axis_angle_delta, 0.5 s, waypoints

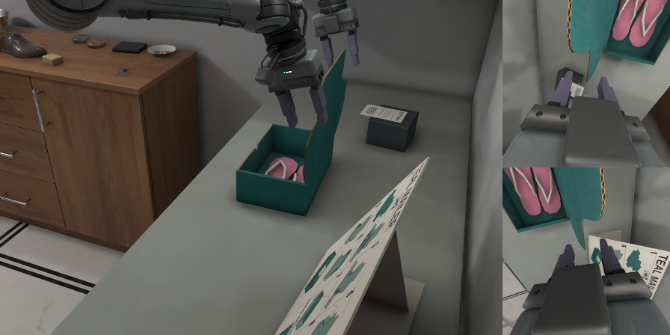R 425 -137 259, 31 5 -95, 94 -17 30, 50. L 481 185 260, 28 -16 -95, -94 16 -30, 50. Base. Camera 478 -994 670, -16 84 -52, 98 19 0

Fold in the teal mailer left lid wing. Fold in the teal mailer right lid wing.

right position: -0.7 0.7 -5.4; rotation: 0.13 0.99 0.09 4.3; gripper: 1.0
left position: -1.0 -0.2 -5.6; rotation: 0.21 0.98 0.03 4.0; gripper: 1.0
base: 0.0 0.0 0.0
